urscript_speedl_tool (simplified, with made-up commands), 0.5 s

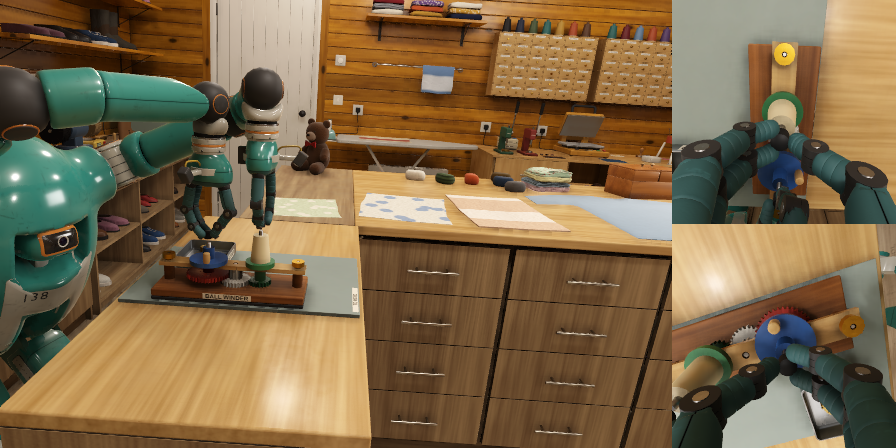R -222 284 875, -1 100 0, -96 -1 28, 5, tips 0 -11 145, 12 10 146, -12 12 146. L -125 255 872, 0 100 0, -3 0 -100, 6, tips 0 12 146, 12 -12 146, -12 -11 147. Base. Camera 1298, 2 28 96, 100 -6 0

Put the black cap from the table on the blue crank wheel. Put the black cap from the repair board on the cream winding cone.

right: speedl(in_tool([-0.001, 0.000, 0.017, 0.00, 0.00, 0.00]), a=5)
right: rq_move(255)
right: set_thumb([0.000, 0.000, 0.000])
right: set_index([0.000, 0.000, 0.000])
right: set_middle([0.000, 0.000, 0.000])
left: speedl(in_tool([-0.002, 0.003, 0.016, 0.00, 0.00, 0.00]), a=5)
left: rq_move(255)
left: set_thumb([0.000, 0.000, 0.000])
left: set_index([0.000, 0.000, 0.000])
left: set_middle([0.000, 0.000, 0.000])
set_base([0.000, 0.000, 0.000])
